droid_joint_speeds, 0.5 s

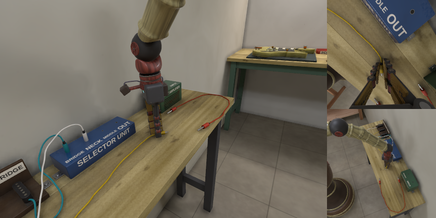R joints 30 53 23 62 -2 42 116, 644 -360 20, -3 -2 -100, 58 -82 0, 10. Torso joints 325. Base. Camera 439 109 360, 31 -84 -45, -94 -32 -6

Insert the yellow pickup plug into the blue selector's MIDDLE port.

[0.07, -0.15, 0.05, 0.11, 0.39, -0.13, -0.26, 1.00, 0.000, 0.000, 0.000, 0.000]
